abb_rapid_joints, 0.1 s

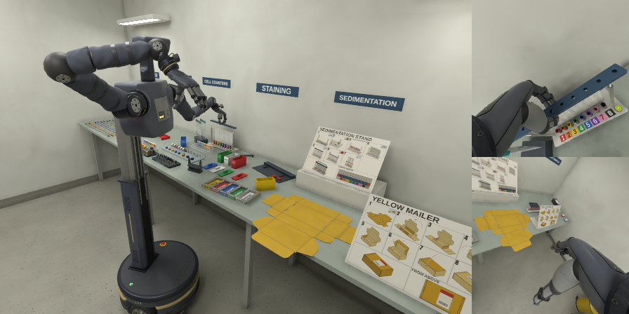R joints 9 120 20 118 109 -69 37, 425 -330 600, 0 0 -100, 100 0 0, 96, tips 15 -12 123, 21 106 124, 4 106 125, -13 107 122, -28 104 102. L joints -11 53 77 55 30 -68 -15, 164 885 242, -2 1 -100, -48 -88 0, 21, tips 15 -29 124, 24 -65 125, 6 -65 125, -10 -43 55, -22 -42 51. Torso joints 882. Base. Camera 836 -1223 777, -23 90 -36, 97 26 2
T_ROB_R: MoveAbsJ [8.8,119.8,20.4,118.3,109.0,-68.7,37.3], vmax, fine, tool0;
T_ROB_R: g_MoveTo 96.0;
T_ROB_R: Set_thumb [14.9,-12.1,123.1];
T_ROB_R: Set_index [21.1,105.7,124.2];
T_ROB_R: Set_middle [4.0,106.3,125.3];
T_ROB_R: Set_ring [-12.5,106.7,121.6];
T_ROB_R: Set_little [-28.1,104.4,102.2];
T_ROB_L: MoveAbsJ [-11.5,52.7,77.0,54.8,30.4,-67.9,-15.3], vmax, fine, tool0;
T_ROB_L: g_MoveTo 20.7;
T_ROB_L: Set_thumb [15.1,-29.5,123.9];
T_ROB_L: Set_index [23.8,-65.1,125.0];
T_ROB_L: Set_middle [5.8,-65.2,124.6];
T_ROB_L: Set_ring [-9.9,-43.0,55.5];
T_ROB_L: Set_little [-21.9,-41.8,50.7];
Set_torso [881.8];
Set_base [0.0,0.0,0.0];

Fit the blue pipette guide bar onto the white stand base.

T_ROB_R: MoveAbsJ [8.8,119.8,20.4,118.3,108.9,-68.7,37.2], vmax, fine, tool0;
T_ROB_R: Set_thumb [14.9,-12.0,123.1];
T_ROB_L: MoveAbsJ [-11.3,53.6,77.2,50.9,30.9,-65.0,-17.4], vmax, fine, tool0;
T_ROB_L: g_MoveTo 6.0;
T_ROB_L: Set_thumb [16.9,-48.7,117.2];
T_ROB_L: Set_index [22.5,-55.3,122.0];
T_ROB_L: Set_middle [5.4,-55.4,120.8];
T_ROB_L: Set_ring [-10.0,-43.3,55.3];
T_ROB_L: Set_little [-21.5,-41.8,50.7];
Set_base [0.1,0.0,0.0];
